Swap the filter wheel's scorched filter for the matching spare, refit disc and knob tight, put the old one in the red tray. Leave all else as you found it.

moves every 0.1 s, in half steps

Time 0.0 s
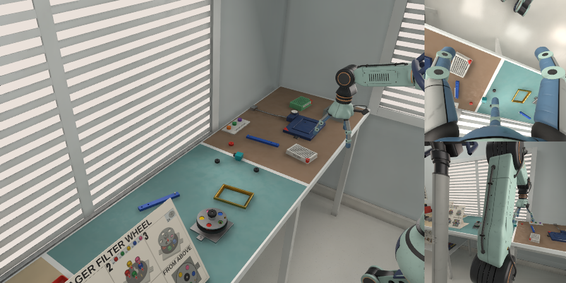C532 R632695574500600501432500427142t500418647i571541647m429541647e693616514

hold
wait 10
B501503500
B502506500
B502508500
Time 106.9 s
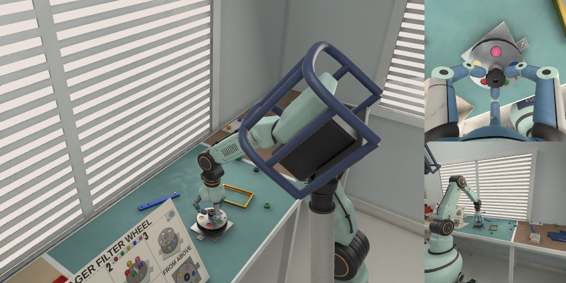C532 R506740504500600500600500494035t500474631i522512632m478512632e561626462

R500500500500382502500t500500501
R500500500500382502500t500500501m499501501
R500500500500378502500i501501501
R500500500500380500500
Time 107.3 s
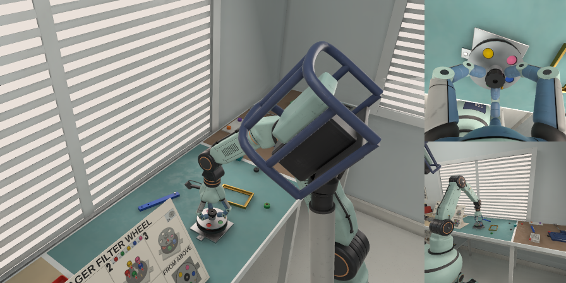C532 R506740504500600500567500574037t500474632i523513632m477513632e561626462

R500500500500380500500
R500500500498380500500
R500500500498382500500
R500500500500382500500t500499500
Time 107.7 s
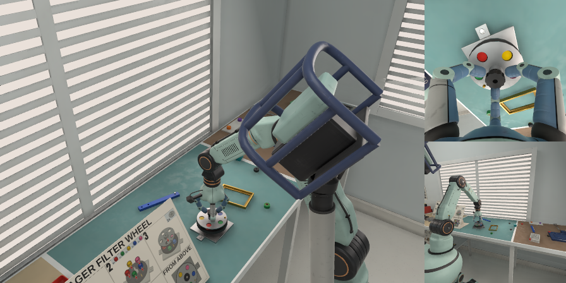C532 R506740504500600500495500600037t500474632i523514633m477513633e561626462

R500500500500380502500
R500500500498380502500
R500500500498380500500
R500500500500382500500
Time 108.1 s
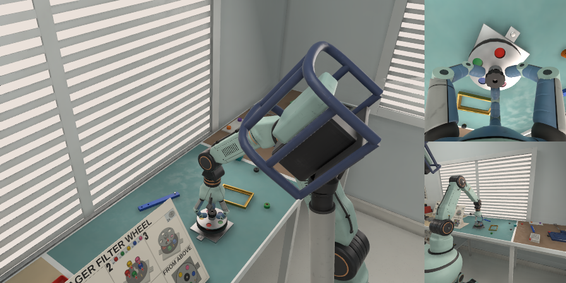C532 R506740504500600500413500550038t500473632i523514633m477513633e561626462

R500500500500380500500
R500500500500378502500
R500500500500380502500
R500500500500382500500
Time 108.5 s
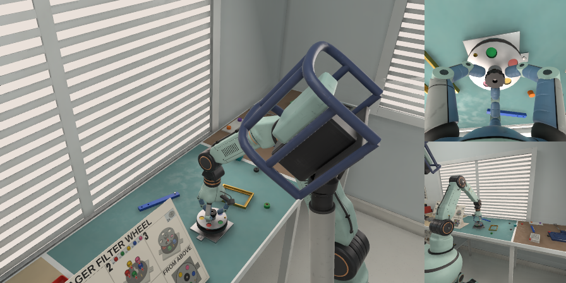C532 R506740504500600500407500463038t500473632i523514633m477513633e561626462

R500500500500380500500
R500500500500380500500
R500500500500380500500
R500500500500380500500
